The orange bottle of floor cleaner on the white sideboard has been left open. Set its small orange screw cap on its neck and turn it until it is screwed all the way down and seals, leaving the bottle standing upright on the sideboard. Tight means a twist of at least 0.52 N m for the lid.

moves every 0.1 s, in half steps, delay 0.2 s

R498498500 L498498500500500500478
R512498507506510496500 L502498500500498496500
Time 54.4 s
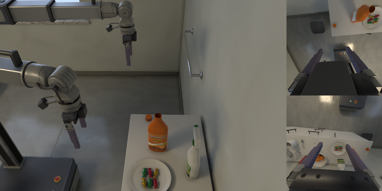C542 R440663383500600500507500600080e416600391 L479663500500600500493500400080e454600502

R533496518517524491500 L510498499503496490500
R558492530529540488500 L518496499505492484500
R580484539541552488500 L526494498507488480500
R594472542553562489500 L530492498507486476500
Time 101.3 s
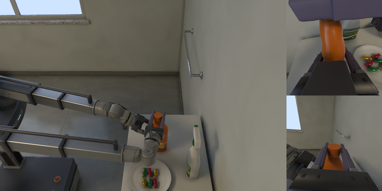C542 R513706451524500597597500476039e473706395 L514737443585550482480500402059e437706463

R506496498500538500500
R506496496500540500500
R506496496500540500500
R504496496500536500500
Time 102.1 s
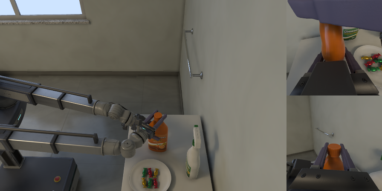C542 R516706450562500578578500438038e452706405 L514737443585550482480500402059e437706463

hold
R498496502500500500514
hold
hold
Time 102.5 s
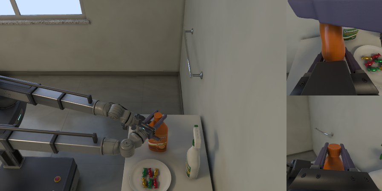C542 R516706450563500578578500437038e451706405 L514737443585550482480500402059e437706463

hold
hold
hold
hold
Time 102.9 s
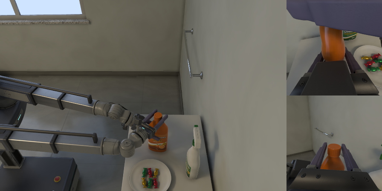C542 R516706450563500578578500437052e452706405 L514737443585550482480500402059e437706463

hold
R492496504500476500500
R488496507500452500500
R488496505500440500500
R484496505500442498500
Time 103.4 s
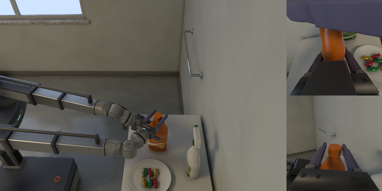C542 R515706451549500587587500451052e459706401 L514737443585550482480500402059e437706463

R488496503500464498500
R494496502500486500500
hold
hold
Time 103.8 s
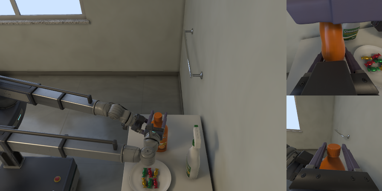C542 R513706451524500597597500476052e473706395 L514737443585550482480500402059e437706463

R498496500500500500481
hold
hold
hold
hold
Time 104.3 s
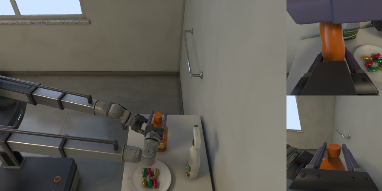C542 R513706451524500597597500476048e473706395 L514737443585550482480500402059e437706463

hold
R498496502500504500500
R502496500500518500500
R504496498500530500490
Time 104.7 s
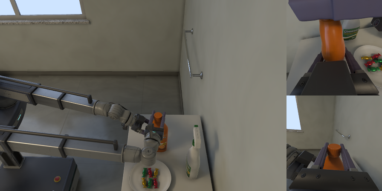C542 R513706451525500597597500475039e473706395 L514737443585550482480500402059e437706463

R506496498500538500500
R506496498500540500500
R506496496500540500500
R506496496500536500500
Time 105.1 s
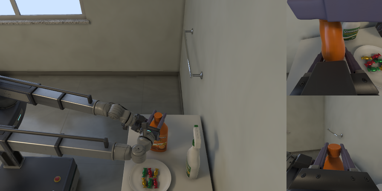C542 R515706451548500588588500452038e460706400 L514737443585550482480500402059e437706463

R502496498500524500500
hold
R500496500500504500500
hold
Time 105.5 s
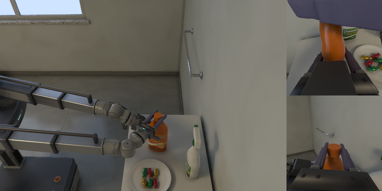C542 R516706450562500579579500438038e452706404 L514737443585550481478500402059e437706463

R498496500500504500514
hold
R498496502
hold
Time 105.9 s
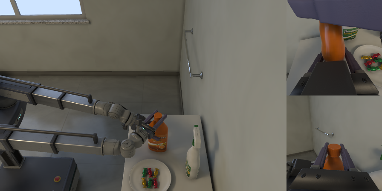C542 R516706450562500578578500438038e452706404 L514737443585550481478500402059e437706463

hold
hold
hold
hold
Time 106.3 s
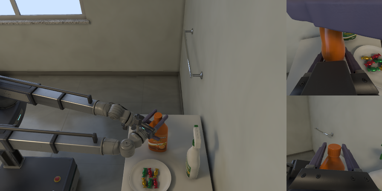C542 R516706450563500578578500437052e451706405 L514737443585550482480500402059e437706463

R494496506500476500500
R488496507500450500500
R488496505500440500500
R484496505500444498500
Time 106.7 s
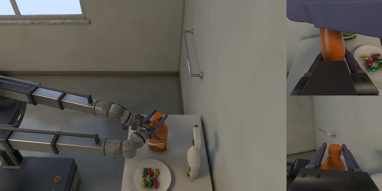C542 R515706451549500587587500451052e459706401 L514737443585550482480500402059e437706463

R488496503500464498500
R494496500500484500500
hold
R498496502500500500500
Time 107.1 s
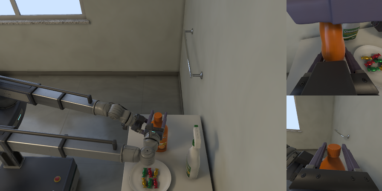C542 R513706451524500597597500476052e473706395 L514737443585550482480500402059e437706463

R498496502500502500481
hold
hold
hold
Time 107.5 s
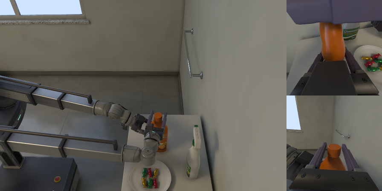C542 R513706451524499597597500476052e473706395 L514737443585550482480500402059e437706463

hold
hold
hold
hold
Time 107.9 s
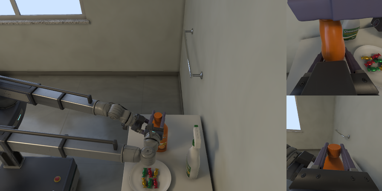C542 R513706451524499597597500476039e473706395 L514737443585550482480500402059e437706463

hold
R500498500500512500490
R504498498500526500500
R506498498500534500500
R506496496500536500500
R506496496500536500500
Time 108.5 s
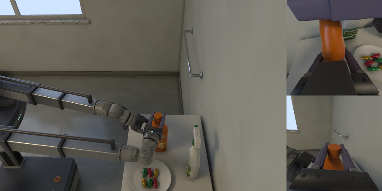C542 R514706451534500594594500466038e466706397 L514737443585550481478500402059e437706464

R506496498500534500500
R504496498500524500500
R500496500500514500500
R500496500
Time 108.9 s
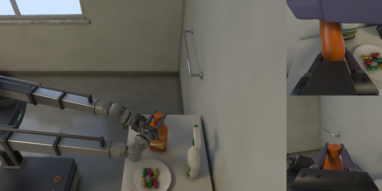C542 R515706450552500585585500448038e457706401 L514737443584550480477500403059e437706464

hold
R500496500500506500527 L498498504500494500521
hold
hold
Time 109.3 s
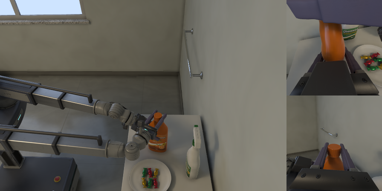C542 R515706450553500585585500447038e457706402 L514737443584550480477500403059e437706464

hold
hold
hold
hold
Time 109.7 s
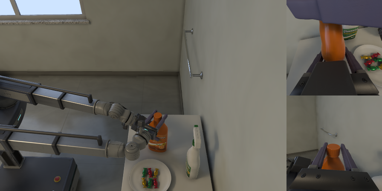C542 R515706450555499584584500445053e456706402 L514737443585550481478500402072e437706463

hold
hold
hold
hold
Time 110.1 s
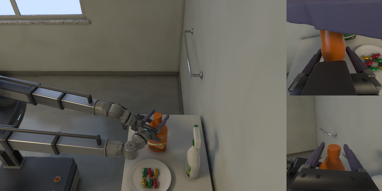C542 R515706450555500583583500445065e456706402 L514737443585550482480500402080e437706463

hold
hold
hold
R485498479 L472498504
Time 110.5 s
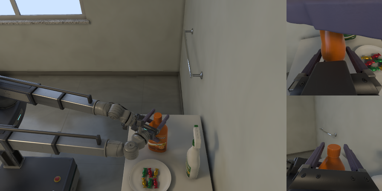C542 R515706450556500583583500444065e456706402 L514737443585550482480500402080e437706463

R471498456 L441498511
R454496435 L413496519
R446496429 L401496522
R454498435 L413498519
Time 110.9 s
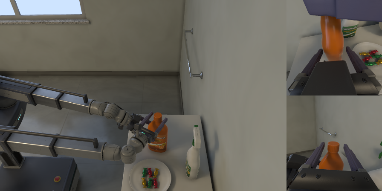C542 R510706442556500583583500444065e451706395 L503737445585550482480500402080e427706465

R467498452 L435498512
R481498475 L467500508
hold
L500498502
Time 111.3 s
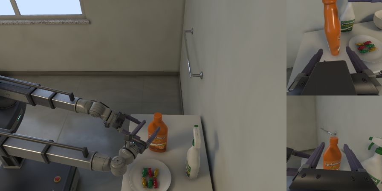C542 R503706431556500583583500444065e444706386 L489737448585550482480500402080e413706468

hold
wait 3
R500498504
hold
R498498502
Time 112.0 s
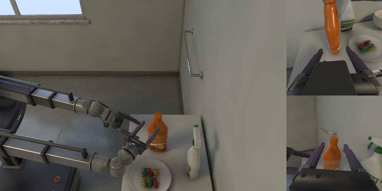C542 R503706432556500583583500444065e444706386 L489737448585550482480500402080e413706469

R498498500
hold
hold
hold
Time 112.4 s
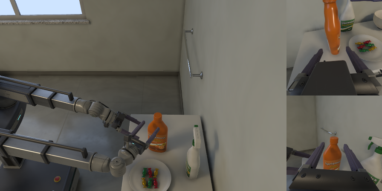C542 R503706432556500583583500444065e444706386 L489737448585550482480500402080e413706469

hold
hold
hold
hold
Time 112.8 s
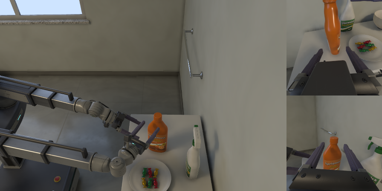C542 R503706432556500583583500444065e444706386 L489737448585550482480500402080e413706469

done
